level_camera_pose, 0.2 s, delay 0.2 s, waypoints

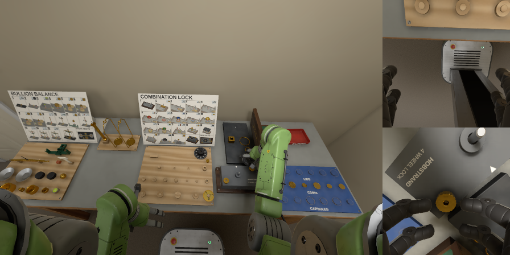R 302 720 317, 0 100 0, -71 0 70, 32, tips 19 -24 131, 18 24 131, -18 24 131, -18 -23 130. L -183 677 87, 0 100 0, 100 0 -3, 126, tips 18 74 147, 18 -74 147, -18 -74 147, -18 74 147. Base. Camera 798, 0 79 61, 100 0 0
R576680329500600500429500570032t500500500i500500500m500500500r500500500 L454669272500600500600500497126t500500500i500500500m500500500r500500500 B500500500

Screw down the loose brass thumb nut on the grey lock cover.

R572679330500600500402500481033i500501500m500500499 L454669272500600500600500498126 B501500500
